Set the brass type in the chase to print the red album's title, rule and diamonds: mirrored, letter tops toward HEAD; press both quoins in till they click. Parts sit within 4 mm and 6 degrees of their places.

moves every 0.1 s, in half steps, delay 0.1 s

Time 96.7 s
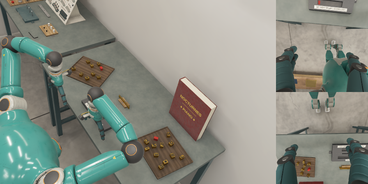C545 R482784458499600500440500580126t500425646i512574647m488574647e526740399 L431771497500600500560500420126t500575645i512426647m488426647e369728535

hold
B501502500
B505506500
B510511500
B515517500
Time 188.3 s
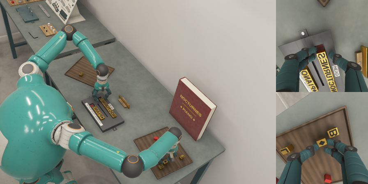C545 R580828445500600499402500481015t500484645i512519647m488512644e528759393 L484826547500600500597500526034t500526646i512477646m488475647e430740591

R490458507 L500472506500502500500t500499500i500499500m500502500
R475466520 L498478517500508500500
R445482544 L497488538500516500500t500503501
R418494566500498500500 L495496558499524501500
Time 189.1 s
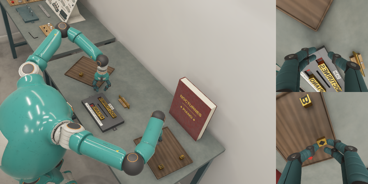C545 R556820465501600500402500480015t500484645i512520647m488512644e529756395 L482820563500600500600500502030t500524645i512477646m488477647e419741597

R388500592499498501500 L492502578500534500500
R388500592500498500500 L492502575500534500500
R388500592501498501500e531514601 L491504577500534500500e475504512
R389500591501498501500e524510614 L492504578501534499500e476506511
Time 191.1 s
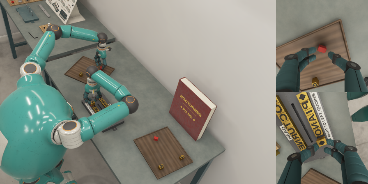C545 R470820535500600500404500473015t500484645i512519647m488512644e524764482 L476824623500600500564500424030t500524645i512477646m488477647e405752605

R503516500
R503520500
R501518499
R501514499
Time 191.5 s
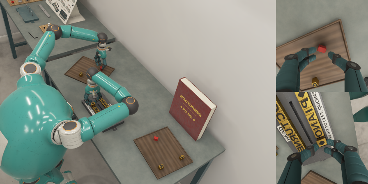C545 R471824535500600500404500472015t500484645i512519647m488512644e524766482 L476824623500600500564500424030t500524645i512477646m488477647e405752605

R503510497
R504508496
R503508497
hold
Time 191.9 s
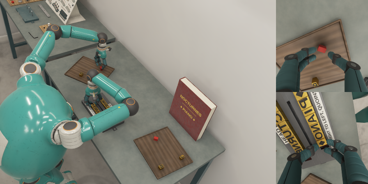C545 R471826534500600500404500472015t500484645i512519647m488512644e525767481 L476824623500600500564500424030t500524645i512477646m488477647e405752605

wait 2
Rt500503499i500495498
Rt500499500i500499500
Rt500498500i500501500m500502500
Rt500497500i500503500m500503500
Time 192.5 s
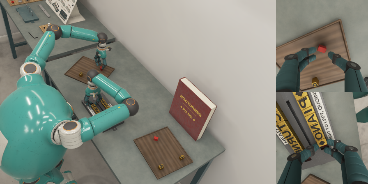C545 R471826534500600500404500472016t500483645i512520647m488512644e525768481 L476824623500600500564500424030t500524645i512477646m488477647e405752605

Rt500497500i500504500m500505500
Rt500497500
Rt500497500i500501500m500504501
Ri500499500m500505502
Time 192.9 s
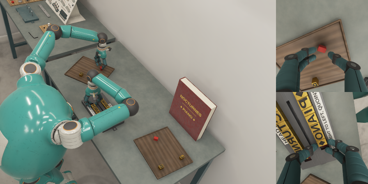C545 R472826534500600500404500472023t500479645i512523647m488516644e525768481 L476824623500600500564500424030t500524645i512477646m488477647e405752605

R500494500t500498500
R500484500m500504501
R503476500
R510472501500498500500
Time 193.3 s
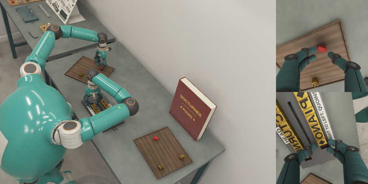C545 R472825534500600500404500472027t500477645i512523647m488520646e525767481 L476824623500600500564500424030t500524645i512477646m488477647e405752605

R533480506500494500500
R567492514500488500500
R597498520499482501500
R615502524499478501500
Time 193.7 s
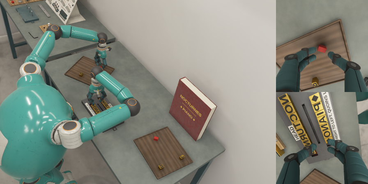C545 R482820536500600500406500466028t500477645i512522647m488522646e528765475 L476824623500600500564500424030t500524645i512477646m488477647e405752605

R621504524500478500500e519498468
R624504523501476499500
R614504522501478499500
R598506521501482499500
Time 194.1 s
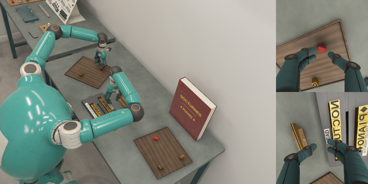C545 R506821541499600500412499452028t500477645i512522647m488522646e531766470 L476824623500600500564500424030t500524645i512477646m488477647e405752605

R573506516499486499500
R543504510499490499500
R518502504
R506502500
